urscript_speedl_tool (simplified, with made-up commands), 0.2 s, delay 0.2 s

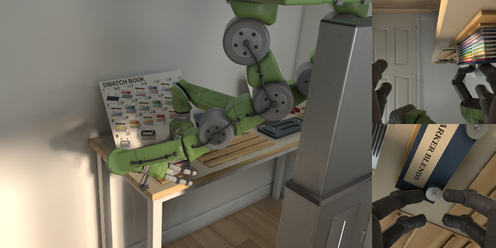R 11 660 1277, 2 100 6, -93 0 38, 21, tips 18 -19 130, 18 19 130, -18 18 130, -18 -18 131. L 3 639 1120, 70 40 59, -63 -4 78, 126, tips 18 71 147, 18 -72 147, -18 -71 147, -18 71 147. Base. Camera 711, 2 39 92, 100 -4 0

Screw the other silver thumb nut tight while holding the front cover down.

right: speedl(in_tool([0.000, 0.000, 0.000, 0.00, 0.00, 0.00]), a=5)
right: rq_move(227)
right: set_thumb([0.000, -0.002, 0.000])
right: set_index([0.000, 0.013, 0.006])
right: set_middle([0.000, -0.016, 0.000])
right: set_ring([0.000, 0.016, -0.001])
left: speedl(in_tool([-0.002, 0.000, -0.002, 0.00, 0.00, 0.00]), a=5)
left: rq_move(0)
left: set_thumb([0.000, 0.000, 0.000])
left: set_index([0.000, 0.000, 0.000])
left: set_middle([0.000, 0.000, 0.000])
left: set_ring([0.000, 0.000, 0.000])
set_base([0.000, 0.000, 0.00])
